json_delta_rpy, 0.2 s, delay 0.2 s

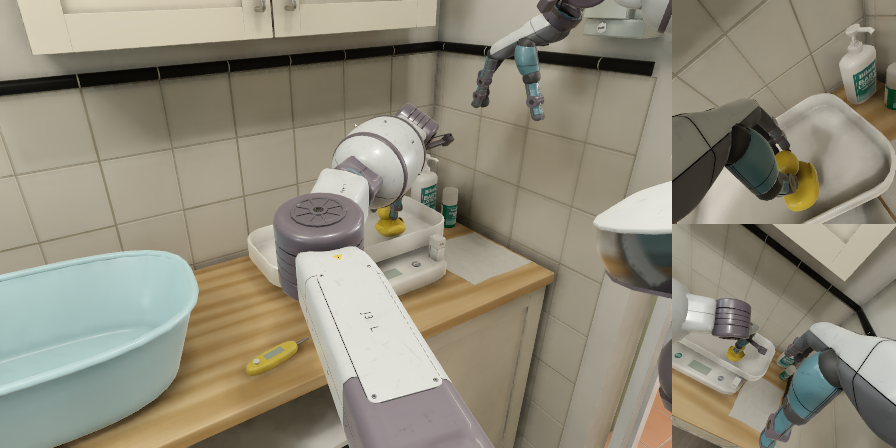R 718 -394 420, 0 0 -100, 100 0 0, 119, tips 21 -14 152, 30 130 154, 6 130 155. L 935 -265 151, 0 0 -100, -100 1 0, 41, tips 21 -25 153, 30 -87 155, 6 -86 155. Camera 83 358 625, 78 -44 -44, -50 -86 -3

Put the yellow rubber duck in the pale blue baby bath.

{"right": {"position": {"x": 0.0, "y": -0.1, "z": 0.0}}, "left": {"position": {"x": -1.4, "y": 1.1, "z": 8.4}, "grip": 0.22}}
